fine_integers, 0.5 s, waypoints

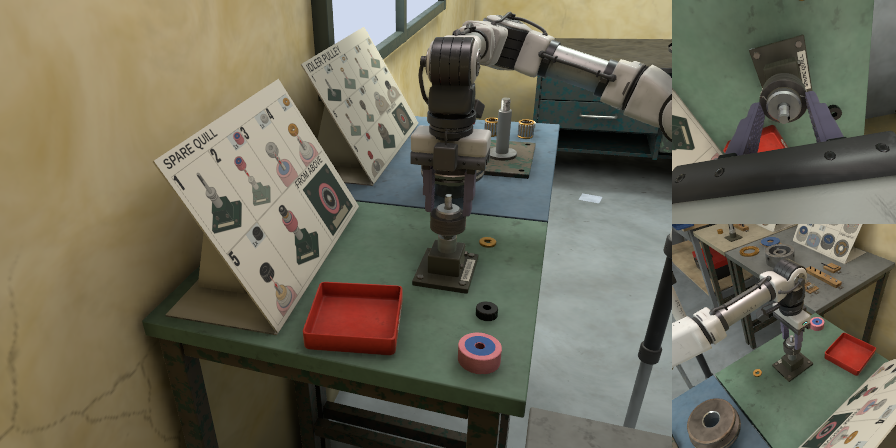R 683 149 125, 0 0 -100, -94 35 0, 48. Camera 820 976 545, 4 -88 -47, -100 -2 -6
68295,14887,12525,17894,-25784,28,4843

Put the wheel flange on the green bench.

68303,14838,12305,17904,-25802,34,843
